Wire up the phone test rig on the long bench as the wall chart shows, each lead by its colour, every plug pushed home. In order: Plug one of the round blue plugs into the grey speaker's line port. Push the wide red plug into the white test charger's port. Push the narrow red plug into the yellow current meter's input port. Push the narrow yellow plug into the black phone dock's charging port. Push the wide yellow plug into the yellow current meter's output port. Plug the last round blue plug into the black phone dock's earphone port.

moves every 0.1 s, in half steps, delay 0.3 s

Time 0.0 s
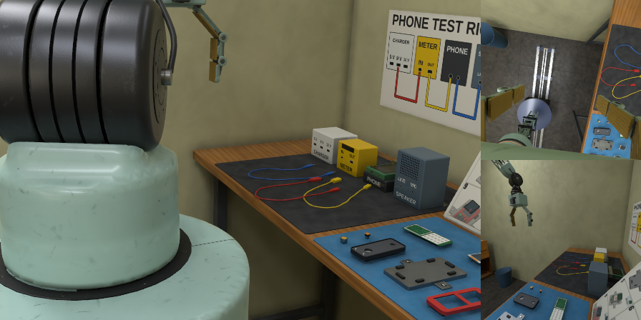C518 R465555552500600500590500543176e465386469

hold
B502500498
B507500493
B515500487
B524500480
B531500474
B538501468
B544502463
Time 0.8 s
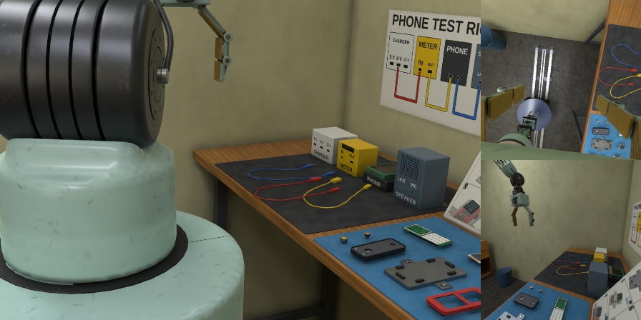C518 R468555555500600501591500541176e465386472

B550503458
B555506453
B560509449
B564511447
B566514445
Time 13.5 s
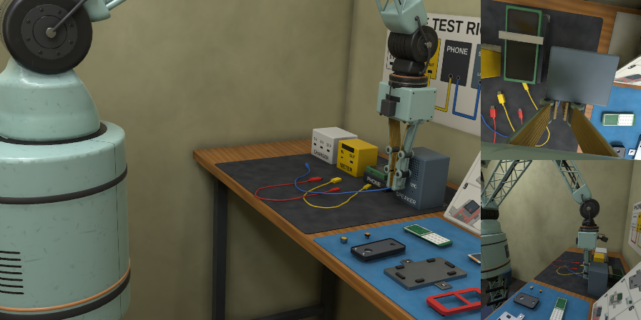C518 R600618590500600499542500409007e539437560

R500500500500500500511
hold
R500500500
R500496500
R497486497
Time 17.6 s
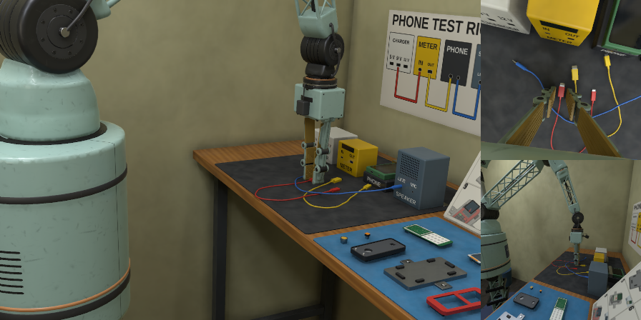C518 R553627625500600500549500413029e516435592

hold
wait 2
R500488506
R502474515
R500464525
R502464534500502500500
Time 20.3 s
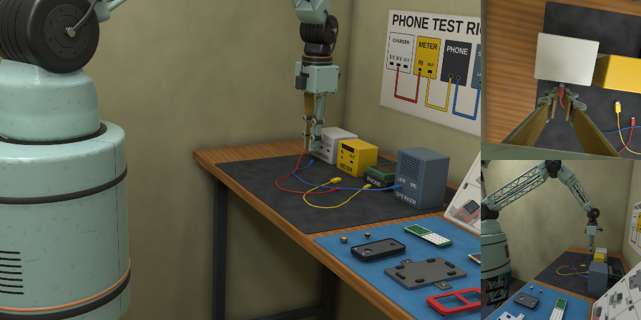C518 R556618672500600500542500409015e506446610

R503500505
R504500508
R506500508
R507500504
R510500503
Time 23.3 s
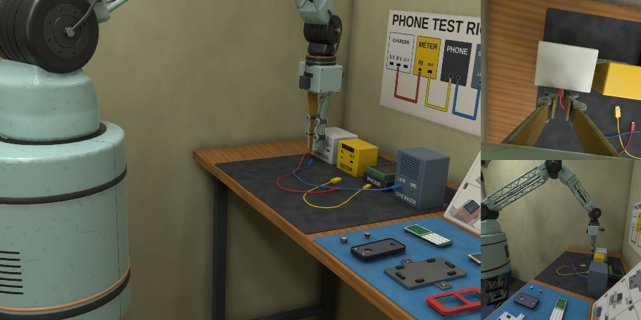C518 R559618674500600500542500409015e508449611

hold
R503500499501502498500
R506500500502502492500
R511500504502500494500
R515498505
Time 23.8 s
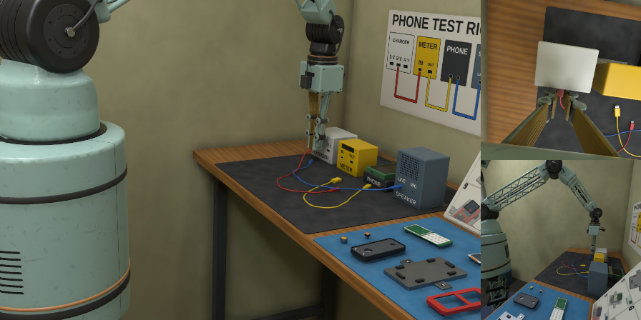C518 R559618674498600500542500409015e508449611

R519498506
hold
hold
hold
R515500507
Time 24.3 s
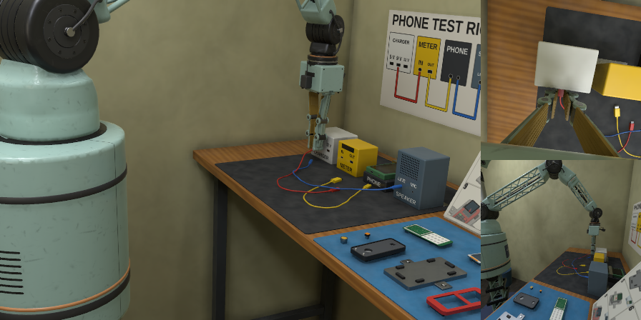C518 R559618674499600500543501410015e508449611

R518500508
hold
R519500506
hold
hold
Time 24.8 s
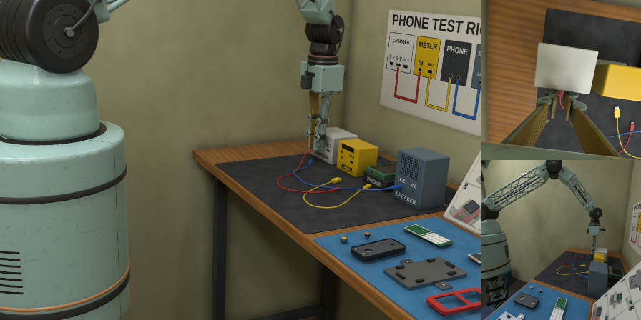C518 R560618674499600500542501409015e508449611

R518500508
R520502508
hold
R520502508
hold
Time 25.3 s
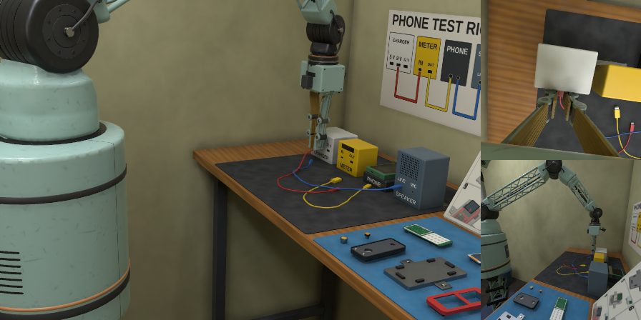C518 R560618675499600500542501409015e508449611

hold
R510502503501500496500
R501502498501500498514
R501502498499502497511
R501502496
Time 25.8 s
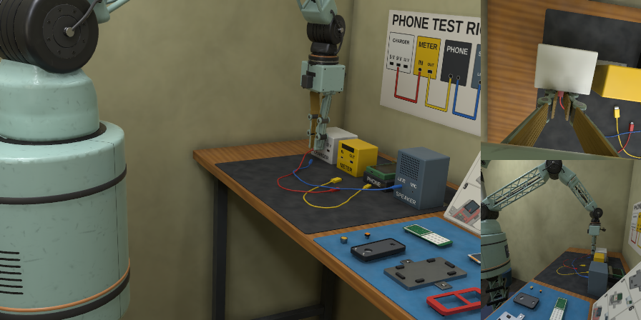C518 R560618675499600500542500409015e509450611

hold
R498496499501500498500
R494482498
R492470491
R493466477
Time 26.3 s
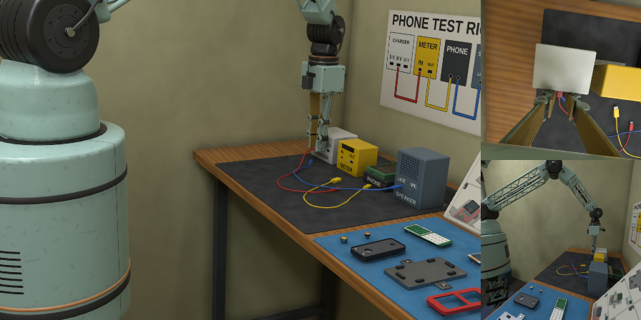C518 R560618674500600500542500409026e508449611

R496472459500498500500
R502486432499496502500
R507496410499496502500
R509502398497494501500
R508500394497494501500
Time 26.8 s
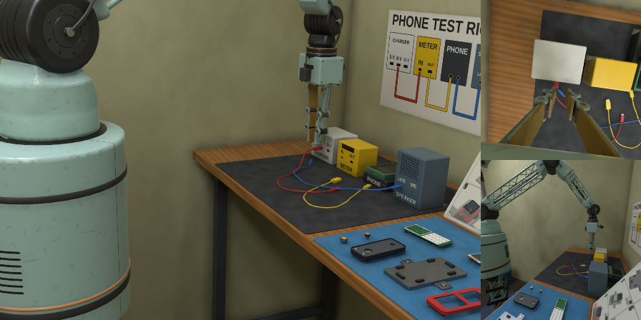C518 R559611667501600501543500410026e506441607

R509500392497494501500
R509500390497492501500
R509502392497492501500
R509502392496494501500
R508502394496494501500
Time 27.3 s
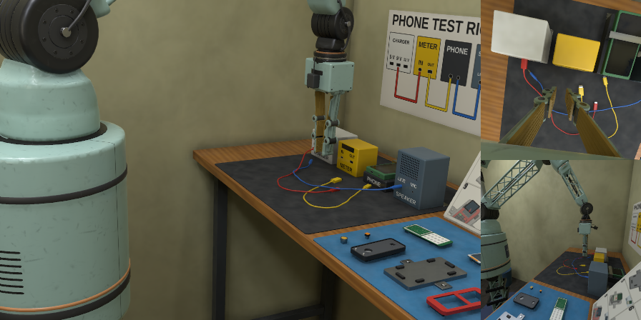C518 R561611639501600502548501412026e511431593

R507502404
R507504425496498501500
R505508449
R502510473
R501508490
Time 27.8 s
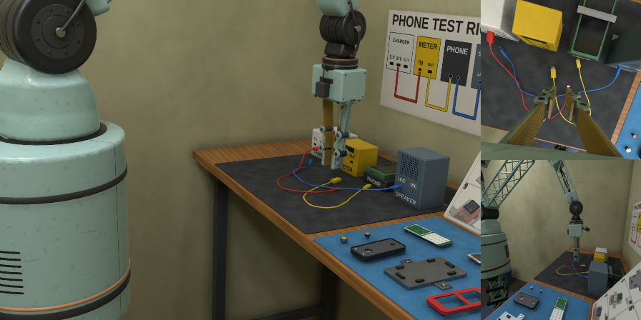C518 R563612611501600502552501415026e518423577

hold
hold
R500500500
hold
R502500501
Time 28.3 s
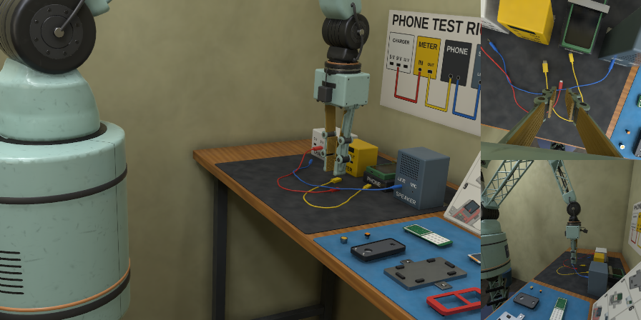C518 R563614605500600500553500415026e520423574

R512502508
R522504515
R526508518499498502500
R524510518
R517518512
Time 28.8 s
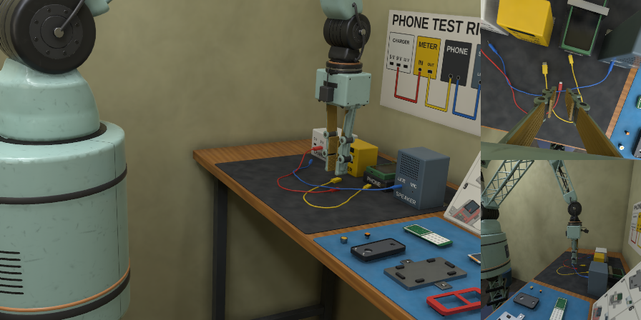C518 R565614606500600500553500415026e520424574

R511528505
R504546501
R500560500
R491546495
R484518491
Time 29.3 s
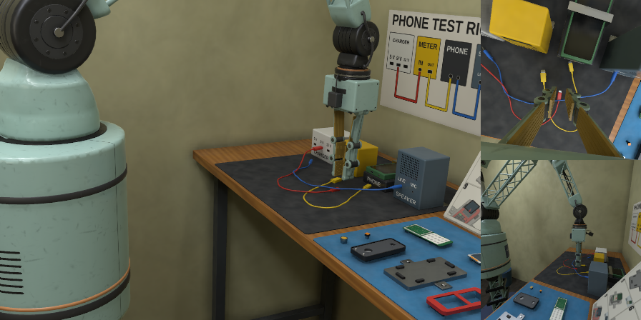C518 R570619610499600499553500415026e524430577

R479500487
R481502488
R481500488
R481500488
R489502495
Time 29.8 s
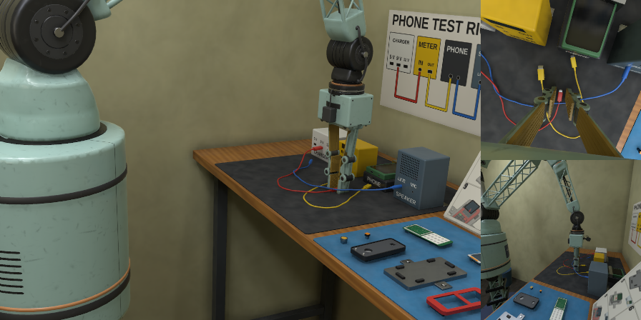C518 R567627608500600500553500415026e527435579

hold
hold
R500502500500500500490
R500502500500500500490
R500502500500500500490
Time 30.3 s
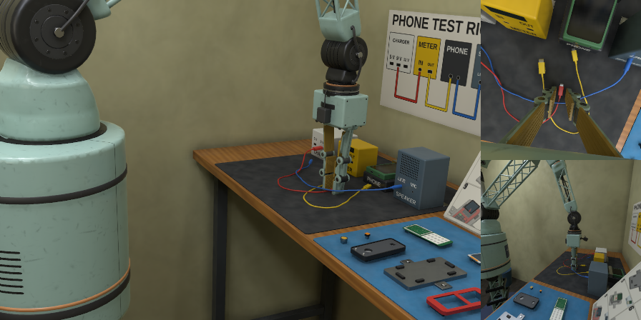C518 R563627606500600500553500415026e526434579

R500500500500500500481
hold
hold
hold
R500500500
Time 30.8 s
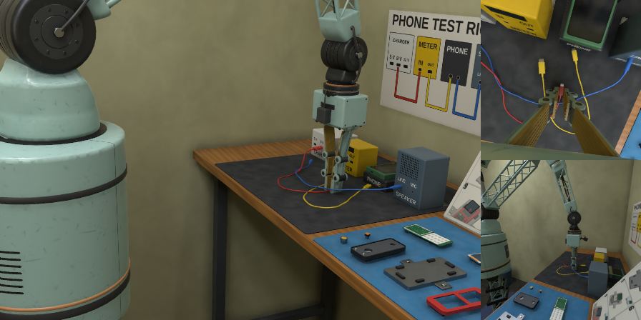C518 R563627606500600500553500415011e526434579

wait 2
R502486507
R502470515
R502462526500502500500
R503464537500504500500
R505474544499504502500
R507482552499506502500
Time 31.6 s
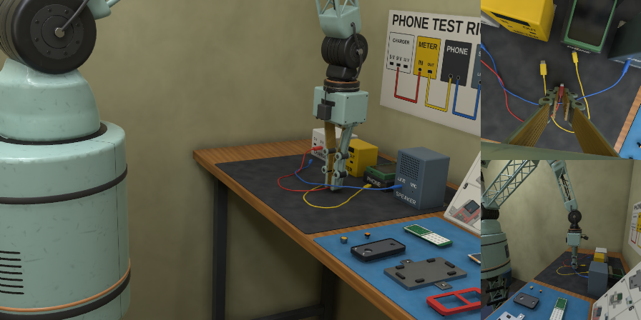C518 R564625607500600500553500415011e524432578

R508492569500508500500
R507498586501510498500
R508502595501510498500
R509504593503510499500
R509502578
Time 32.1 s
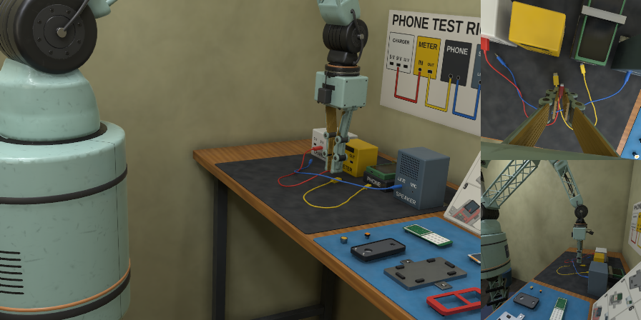C518 R565617621499600499549500413011e520431584

R507502557504504499500
R506502540
R504502526
R503502516
hold
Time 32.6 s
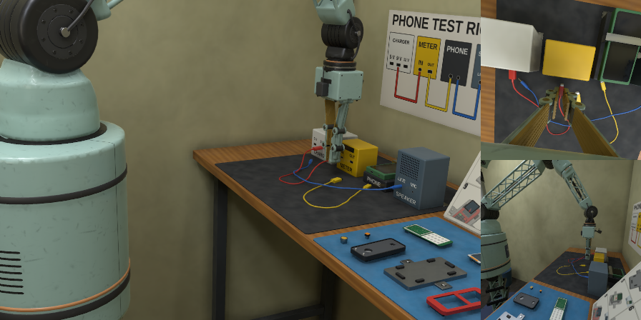C518 R568618643500600498542498409011e516439595

R502500501
R500500500
hold
hold
hold
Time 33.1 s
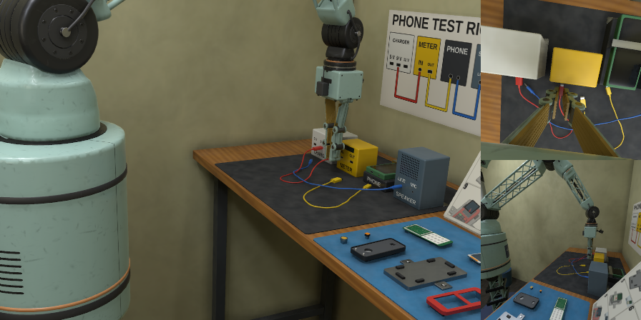C518 R568618647500600500542500409011e516440596

hold
R501500503
R505500506
R506500506501500498500
R509500505
R509500505
R509500505
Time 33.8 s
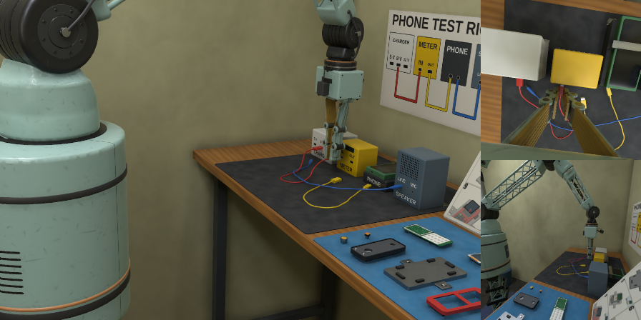C518 R569618648500600500542500409011e516441597

R509500505
R511500505
R513500506
R513500506503500497500
R515500507
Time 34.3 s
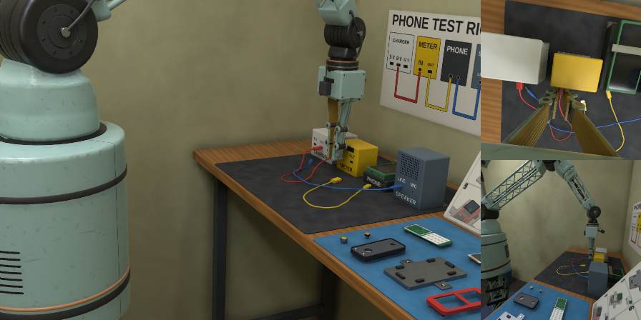C518 R570618649500600500542500409011e517442597

R515500505501500496500
hold
R515500507
hold
hold
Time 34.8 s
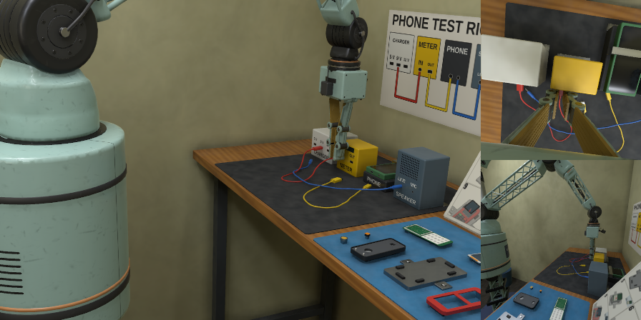C518 R571618649500600500542500409011e518443597

R508500502
R501500498501500498514
R501500498500500500511
R501500498
hold
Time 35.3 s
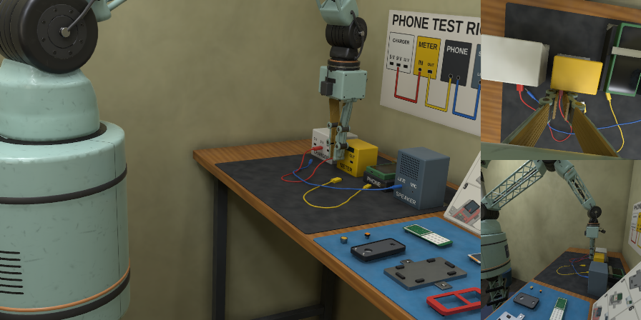C518 R571618649501600500542500409011e517442597

R498498499
R497486497
R494472494500500500504
R497466484
R505474472500498500500
